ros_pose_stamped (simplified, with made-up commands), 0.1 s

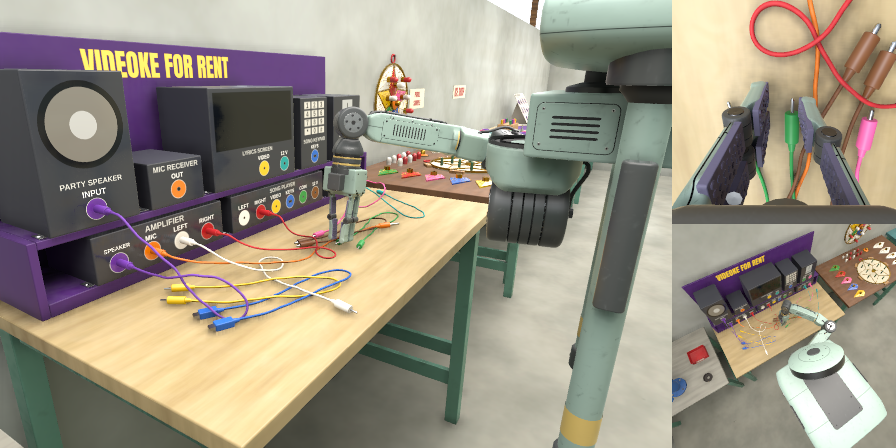R 626 -113 34, 1 16 -99, 100 -3 0, 24. Base. Camera 130 733 369, 49 -82 -31, -86 -52 1
pose: {position: {x: 0.6265, y: -0.1134, z: 0.0343}, orientation: {x: -0.717, y: -0.693, z: -0.058, w: 0.054}}
gripper: {position: 0.0244}
base: {forward: 0.0000, left: 0.0000, turn_left: 0.000}

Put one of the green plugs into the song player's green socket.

pose: {position: {x: 0.6265, y: -0.1133, z: 0.0223}, orientation: {x: -0.717, y: -0.692, z: -0.059, w: 0.055}}
base: {forward: 0.0001, left: 0.0000, turn_left: 0.000}
